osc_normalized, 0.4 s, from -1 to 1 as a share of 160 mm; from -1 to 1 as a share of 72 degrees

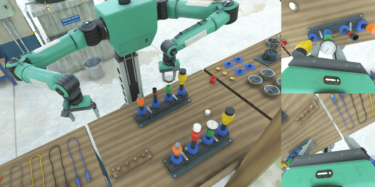R 490 -463 322, 1 1 -100, -41 -91 -1, 108. L 431 47 252, 0 -1 -100, -40 -91 1, 51. Base. Camera 1093 -414 983, -64 26 -72, 48 87 -11

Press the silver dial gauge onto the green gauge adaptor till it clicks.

[0.000, 0.000, 0.000, 0.000, 0.000, 0.000, -0.96, -0.005, 0.002, -0.145, 0.000, 0.000, -0.003, 0.24, 0.000, 0.000, 0.000]
